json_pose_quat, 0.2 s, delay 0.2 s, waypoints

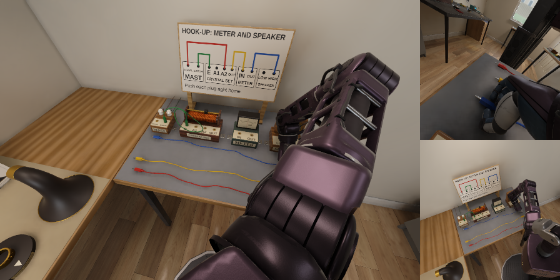R 119 -526 1, -20 -18 -96, -53 85 -5, 12, tips 14 21 90, 15 56 91, 6 37 62, -8 34 55, -18 33 50. Base. Head -46 49. Camera 104 -60 558, 46 -47 -75, -72 -70 0
{"arm": {"position": [0.119, -0.526, 0.001], "rotation": [0.119, 0.268, -0.954, 0.061], "gripper": 0.012, "thumb": [0.014, 0.021, 0.090], "index": [0.015, 0.056, 0.091], "middle": [0.006, 0.037, 0.062], "ring": [-0.008, 0.034, 0.055], "little": [-0.018, 0.033, 0.050]}, "base": [0.000, 0.000, 0.000], "head": [-0.799, 0.850]}

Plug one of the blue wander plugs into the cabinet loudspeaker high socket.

{"arm": {"position": [0.119, -0.525, -0.004], "rotation": [0.119, 0.268, -0.954, 0.062], "gripper": 0.015, "thumb": [0.015, 0.021, 0.091], "index": [0.015, 0.058, 0.092], "middle": [0.006, 0.037, 0.063], "ring": [-0.008, 0.034, 0.056]}, "base": [0.000, 0.000, 0.001]}
